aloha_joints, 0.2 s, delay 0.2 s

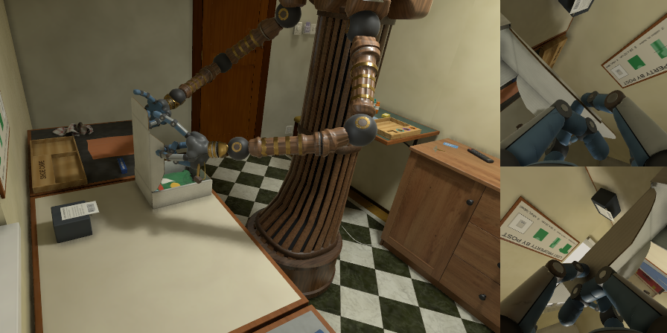R joints 60 51 -103 87 17 2 -56, 853 -146 1026, 79 59 -18, -60 80 0, 0, tips 0 0 174, -26 0 114, 0 16 182, -140 0 161. L joints 60 50 -102 87 17 1 -58, 854 139 1028, 79 -59 -18, 60 80 0, 0, tips 0 8 177, -26 0 113, 1 -12 181, -139 0 161. Torso joints 504. Base. Camera 1173 1208 1568, -49 -74 -47, -86 51 9
[1.046, 0.879, -1.787, 1.523, 0.302, 0.023, -1.004, 0.00, 0.000, 0.008, 0.177, -0.026, 0.000, 0.113, 0.001, -0.012, 0.181, -0.139, 0.000, 0.161, 1.053, 0.892, -1.800, 1.519, 0.290, 0.038, -0.981, 0.00, 0.000, 0.000, 0.174, -0.026, 0.000, 0.114, 0.000, 0.016, 0.182, -0.140, 0.000, 0.161, 0.504, 0.000, 0.000, 0.000]

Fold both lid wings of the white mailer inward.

[1.094, 0.680, -1.681, 1.602, 0.197, -0.145, -1.085, 0.00, 0.000, -0.008, 0.166, -0.026, 0.000, 0.113, 0.000, -0.005, 0.178, -0.140, 0.000, 0.160, 1.107, 0.690, -1.693, 1.603, 0.185, -0.135, -1.067, 0.00, 0.000, -0.010, 0.175, -0.025, 0.000, 0.114, 0.000, 0.008, 0.179, -0.139, 0.000, 0.161, 0.503, 0.000, 0.000, 0.000]
